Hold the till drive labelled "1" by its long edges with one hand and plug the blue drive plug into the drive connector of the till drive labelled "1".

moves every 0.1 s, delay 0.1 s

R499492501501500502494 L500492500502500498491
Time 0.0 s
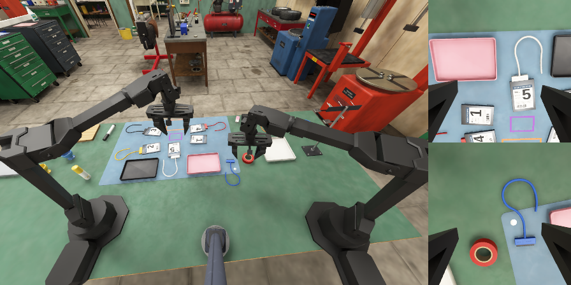C550 R527628333502600499400502502066 L459607348498600499400498504066

R497498503503500502500 L499498505501504498500
R494507508505500502500 L497507513501509497500
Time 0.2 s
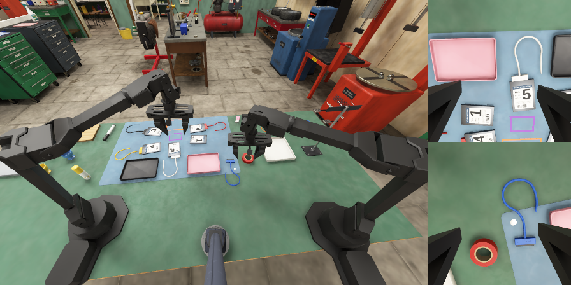C550 R527628333502600499400502502060 L459607348498600499400498504057

R491521516509499502500 L496521526501519496500
R488536524513499502500 L495535541501527495500
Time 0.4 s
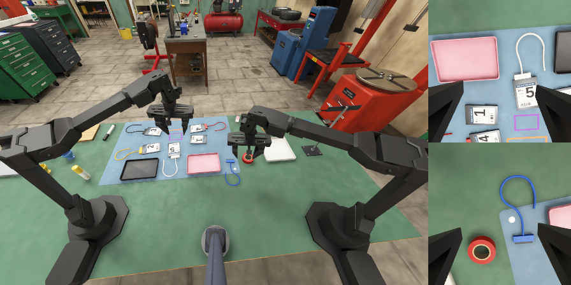C550 R526629335501600501400501503060 L459608349500600499401500511057

R485545530517498502500 L495545551502534494500
R483549534519498502500 L495551557503538493500
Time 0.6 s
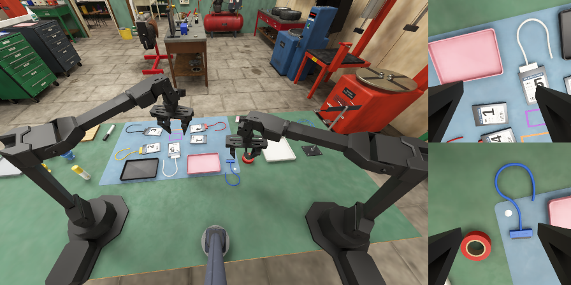C550 R524636339500600508400500502060 L459614355502600499404502527057

R482550535520497503500 L497551559504540492500
R482550533521497503500 L500548560506540491500
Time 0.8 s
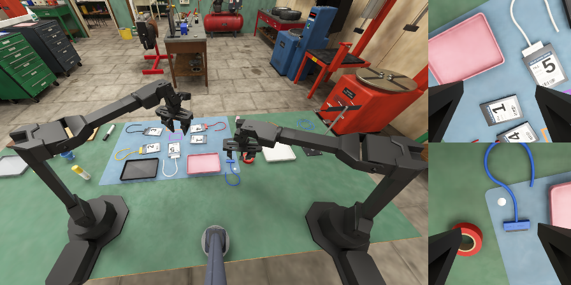C550 R522644344500598518400500502060 L458623364505600500413505549057

R484548528520497503500 L502547560507540491500
R487544521520497503500 L504549558507540492500
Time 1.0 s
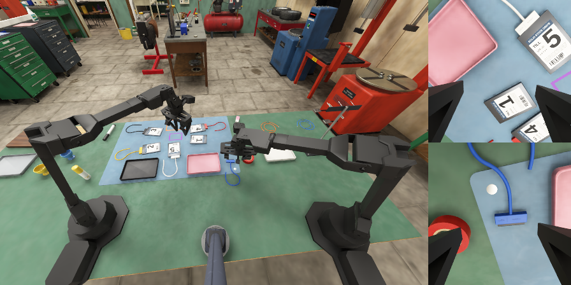C550 R520653350499596529400498501060 L458631373509600500427507568057

R490535513516496502500 L504550557508541492500
R493523507513496502500 L503551555509540492500
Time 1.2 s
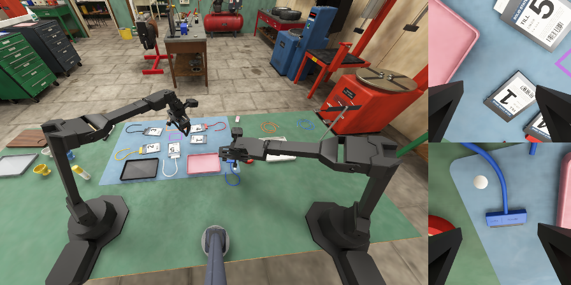C550 R518660353498592538400497501060 L458641382513599500445507584057

R495511504 L502550548510539492500
L501548539509537492500
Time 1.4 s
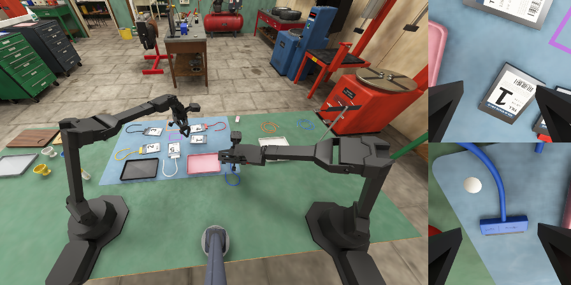C550 R517665354496590544400497499060 L459650390516599500467506594057

R497498501 L501538527508531493500
L502524517507522494500
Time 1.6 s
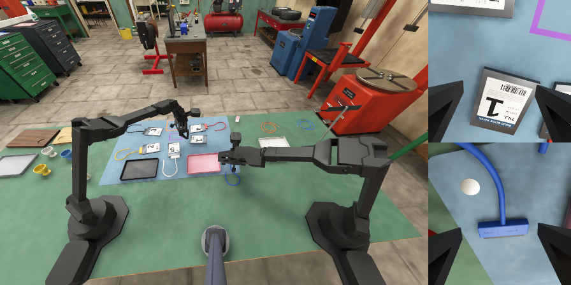C550 R517666355496589545400497497060 L458660395519598499489503599057

L502509511506513495500
L502501506504506497500
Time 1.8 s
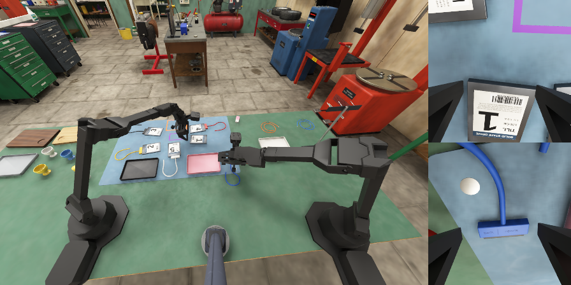C550 R517666355496589546400497497060 L458664397522598500501500600057

hold
hold
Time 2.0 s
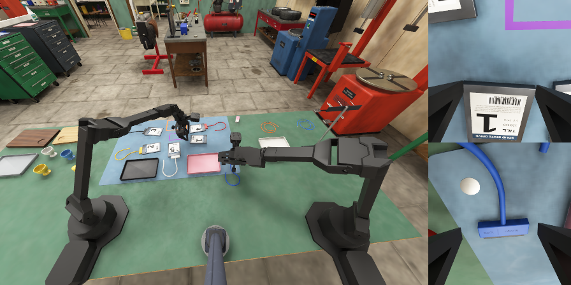C550 R517666355496589546400497497060 L459665398523597501504498600057

R497495500
R496494504 L499498502
R495492509501500501500 L499502502501500498500
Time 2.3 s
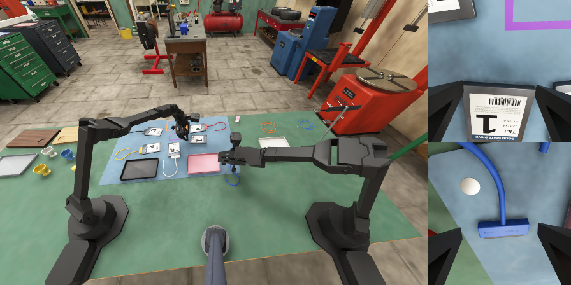C550 R517666355496589546400497497060 L459665398523597501504498600057

R493493513 L499506502500501498500
R492494516501501501500 L499508503500501497500
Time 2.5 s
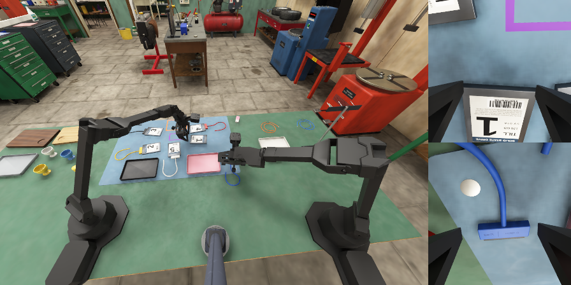C550 R517666355497589545400498497060 L459666397524597501504498600057

R493498516 L499506504
R495500512500501500500 L501502504501501498500
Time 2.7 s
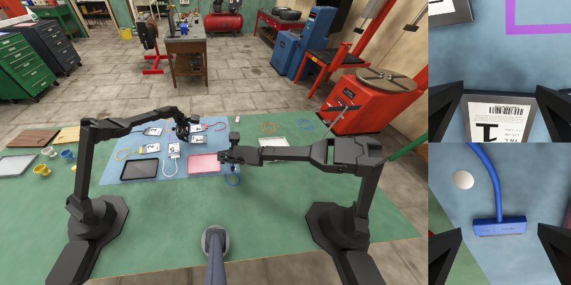C550 R516667357497589545400498497060 L459669397524597500505499600057

R495499509 L509497505501504498500
R496497506 L519492506502509498500
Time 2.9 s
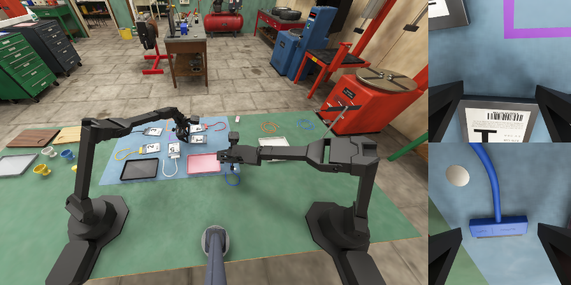C550 R516668358498590545400499498060 L458670398525597499506499600057

L526490509503513498500
L530490508503517498500
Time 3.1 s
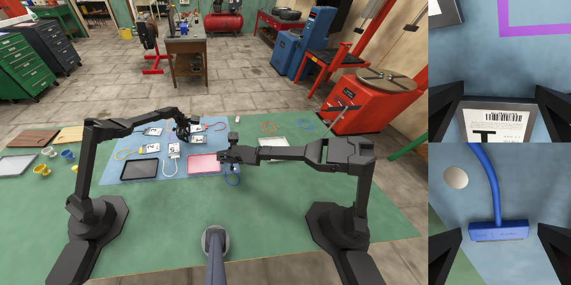C550 R516669358499590544400500498060 L459670399525597498509500600057

L531490506503519498500
L529489505502519498500
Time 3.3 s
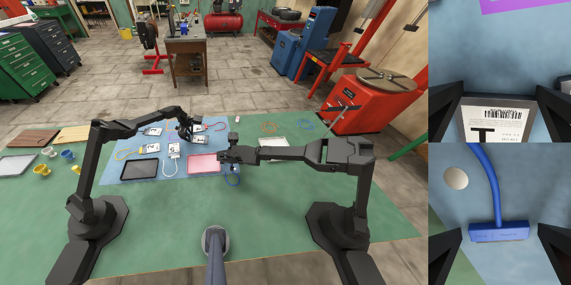C550 R516669358499590544400500498060 L463670400524597496518499598057

L524489505502516498500
L520487505502513498500
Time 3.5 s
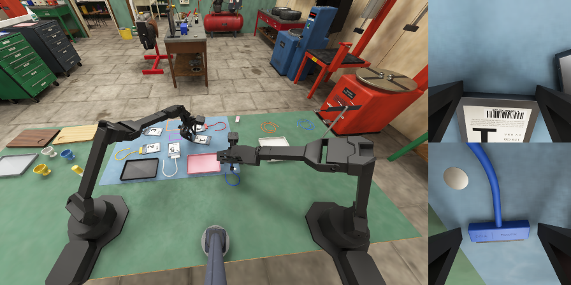C550 R516669358499590544400500498060 L466670400524597494528499596057

L513478507503508496500
L508468509504504494500
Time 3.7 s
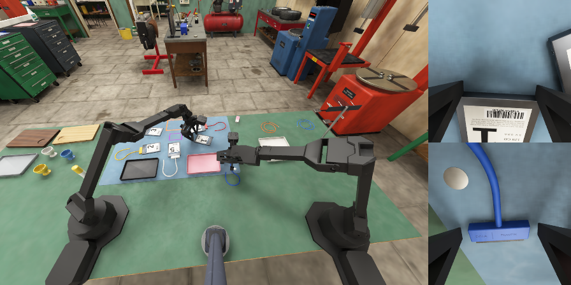C550 R516669358499590544400500498060 L468670401524597492534499594057

L507465506501502487500
L507466503497501481500
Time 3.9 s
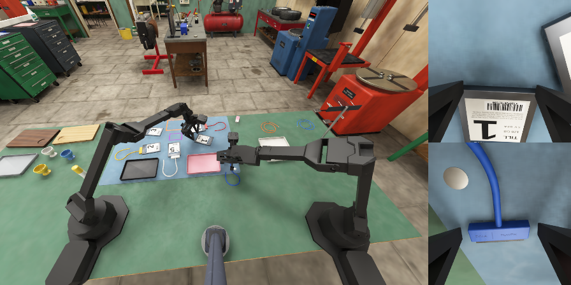C550 R516669358499590544400500498060 L470668401525596491536499593057

L509474501492500474500
L511483499490499471500
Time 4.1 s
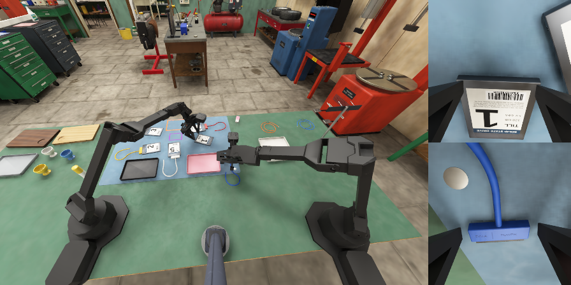C550 R516669358499590544400500498060 L471667400534593487538499593057

L512487499491499473500
L511489499493499479500
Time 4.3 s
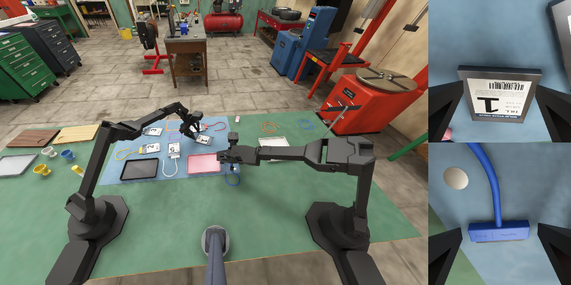C550 R516669358499590544400500498060 L472666400547586482537499593057

L508491499496499486500
hold
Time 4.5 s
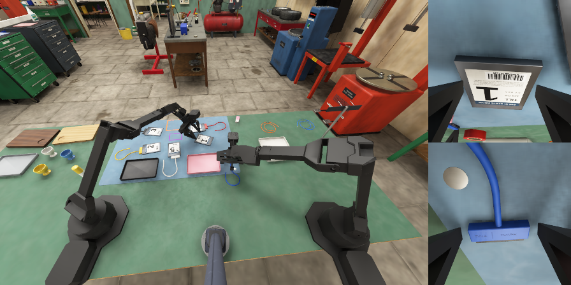C550 R516669358499590544400500498060 L474665400556580478537499593057

hold
hold
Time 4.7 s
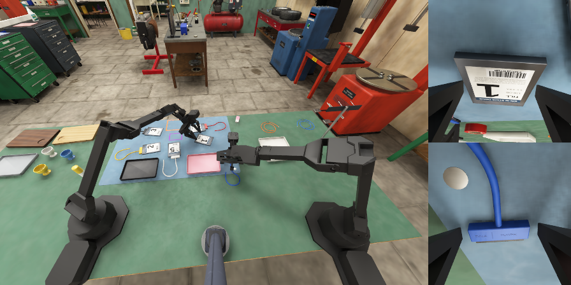C550 R516669358499590544400500498060 L474665399559578477537499593057

hold
R496491502502500502500 L499485504503500498506
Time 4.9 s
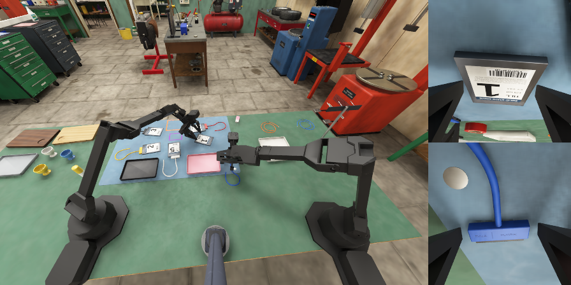C550 R516669358499590544400500498060 L474665399559577477536500593057

R496491499502499502500 L497480506504499497500
L493480507505499497500
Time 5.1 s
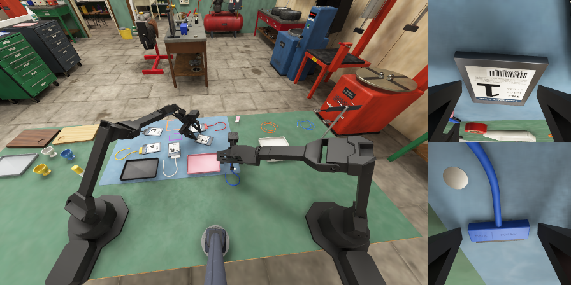C550 R516669358499590544400500498060 L474666399559577477537500593063

R496491498 L490481509
L490481510505499496500
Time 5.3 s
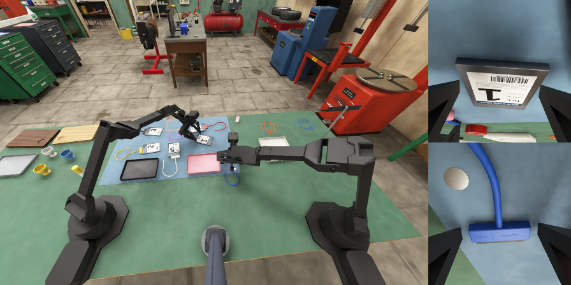C550 R516670358499590544400500498060 L473667399559577477536499593063

L491483509505498496500
L494486507
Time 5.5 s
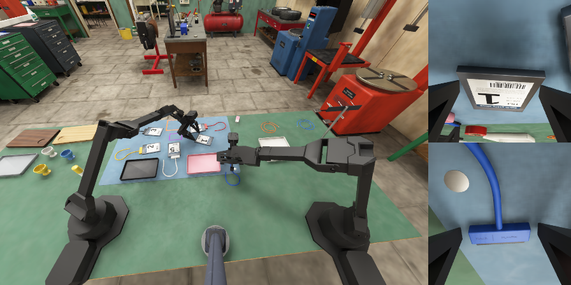C550 R516670358499590544400500497060 L471667400560577478536499593063

L497488505504499497500
L501495501502500499500
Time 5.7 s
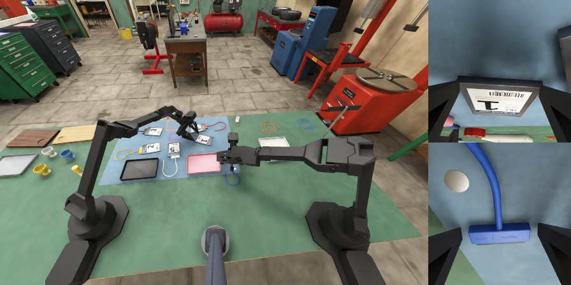C550 R516670358499590544400500497060 L470669400560577479535498594063

L503502497500501500500
L503505496
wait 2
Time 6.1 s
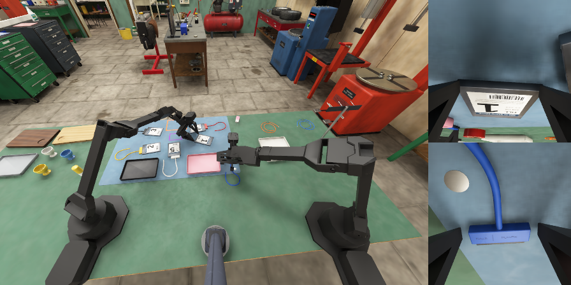C550 R516670358499590544400500497060 L470669400561577479535498594063

R496489500502500502460
R496489500502500502460
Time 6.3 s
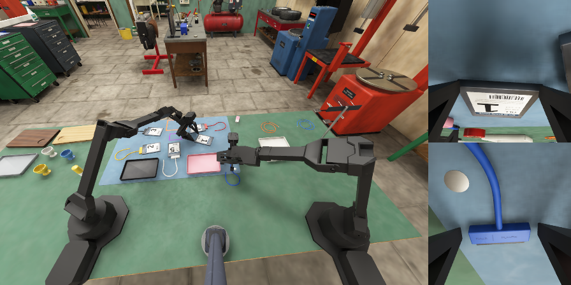C550 R516670358499590544400500497059 L470669400561576479535498594063

R496489500502499502460
R496489500501499502460
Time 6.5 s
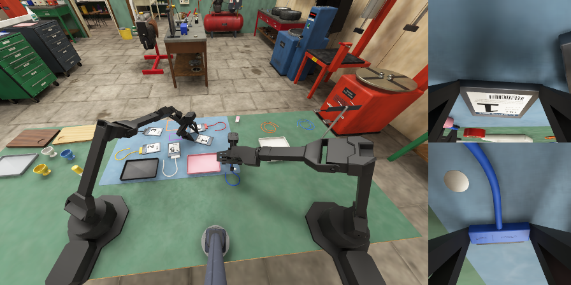C550 R516670358499589545400500498046 L470669400561576479535498594063

R496488500501499503490 L503502497
R495478504502500504490 L505487500502501499500
R494467508502500505490 L507471504505501498500
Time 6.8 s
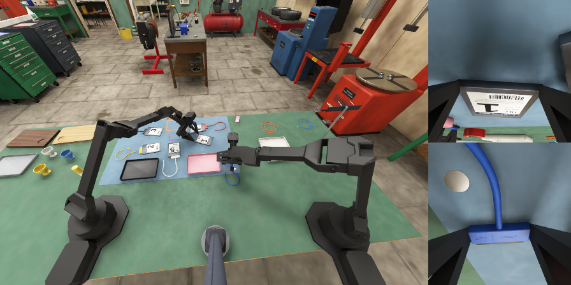C550 R516670358499589545400500497045 L470669400561576479535498594063

R493454512503500505500 L510465503
R491443518 L515463502
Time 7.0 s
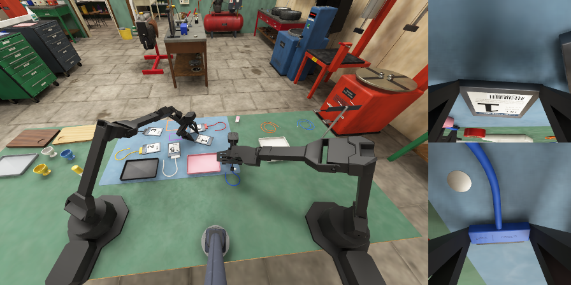C550 R516669358499590544400501497045 L470669400561577479535498594063

R489443526503501504500 L520470500504500497500
R487449532502500503500 L522481498503500498500
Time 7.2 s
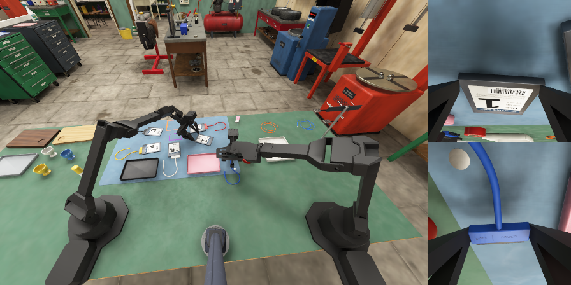C550 R516663360499589545400500496045 L471667400560577479535498594063

R484455539500495502500 L521488498
R482466544498488501500 L519491499
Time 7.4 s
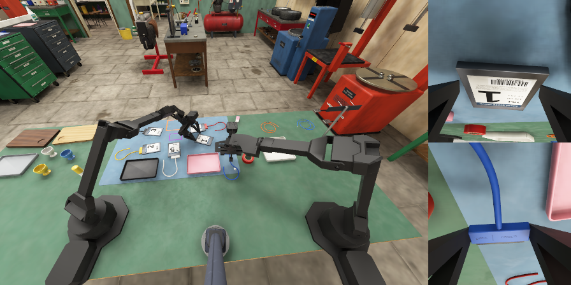C550 R514656364498589545400500496045 L474667399560577479535498594063

R481477548496477500500 L514494500
R480485551495467500500 L509495502502500498500
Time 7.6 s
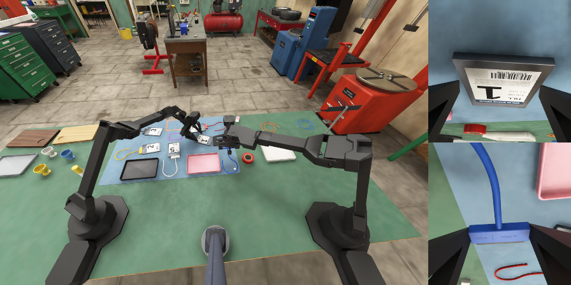C550 R511652370496590543401501487045 L476667398560577479536498593063

R480495550495459501500 L504496503501500498500
R480503547496455502500 L500500503500500499500
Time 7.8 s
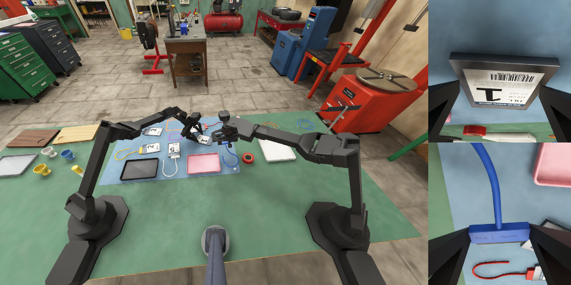C550 R508652377489592537406503466045 L477668398560577479536498593063

R480512541498452505500 L497507500499500501500
R480518535500452507500 L495516498497500502500
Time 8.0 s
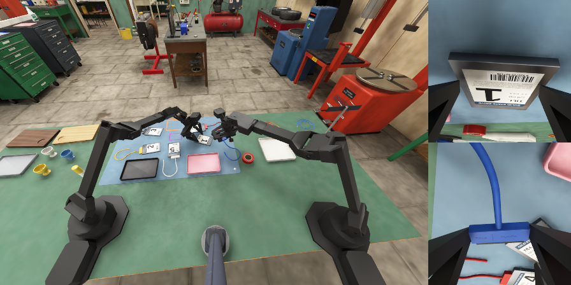C550 R506655384481593530418502442045 L477668398561576478536498593063

R483519527502454509500 L493526494496500504500
R486517520504458510500 L491535491494500505500
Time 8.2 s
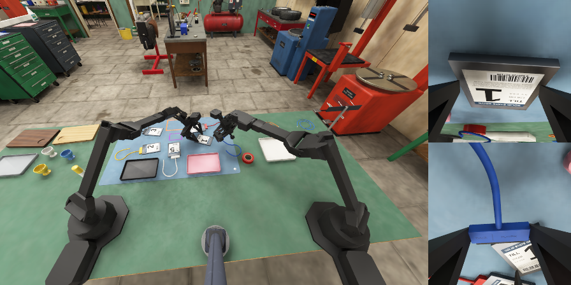C550 R503660389472593522438500421045 L477668398561576478536498593063

R490511512504468509500 L491537490
R493506506503478507500
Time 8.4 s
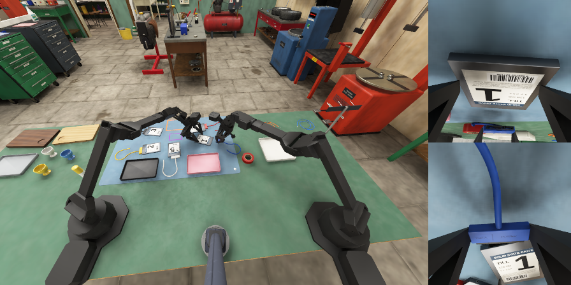C550 R502665391464592515459498409045 L477668398562576478535498593062

R494498503502488505500
hold
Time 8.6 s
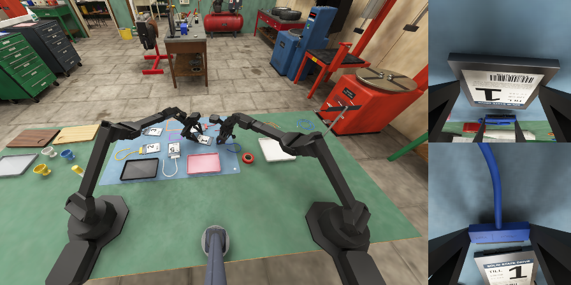C550 R502668391460591510470498405045 L477668398562575478535498594062

L491537490495501507500
hold
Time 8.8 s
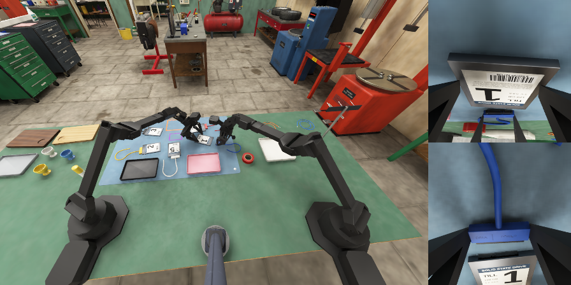C550 R501669391459591509473497404045 L477668398562575478535498594062

hold
R495478504504500503500
R492472503505500504500
R488474505506500504500
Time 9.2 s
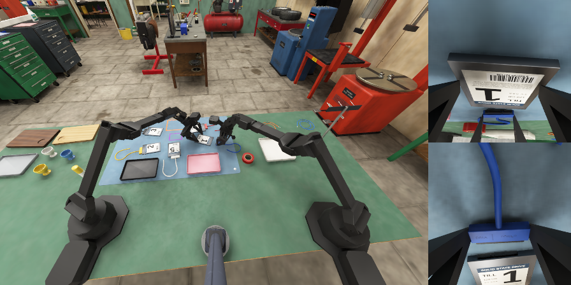C550 R501669391459591509473497404045 L477668398562575478535498594062

R485478506507500504500
R482480507507500504500
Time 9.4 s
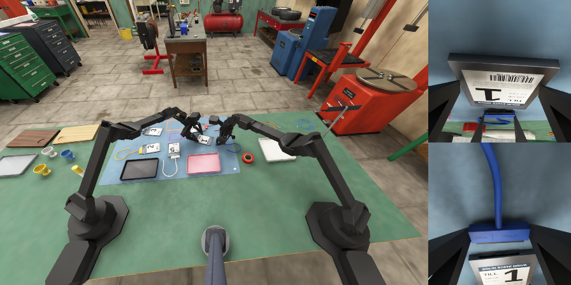C550 R501669391459591510473498404045 L477668398562575478535498594062

R482484507507500504500
R485488506506500503500
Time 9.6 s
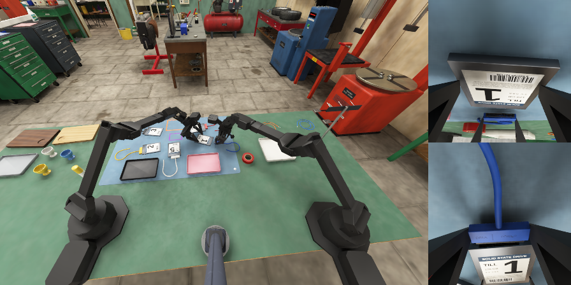C550 R499667392458590513473501404045 L477668398562575478535498594062

hold
R491486504
